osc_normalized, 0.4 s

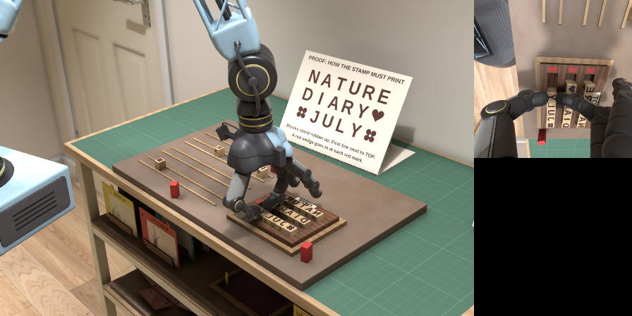R 438 -315 50, 3 -2 -100, 96 -29 4, 11, tips 0 -20 158, 30 113 166, 0 14 160, -30 112 166. Camera -443 -854 695, 74 49 -46, 53 -84 -5

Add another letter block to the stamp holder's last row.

[0.023, 0.078, 0.080, 0.000, 0.000, 0.000, 0.78, 0.000, -0.027, 0.001, 0.000, 0.027, -0.020, 0.000, 0.040, 0.000, 0.000, 0.026, -0.017]
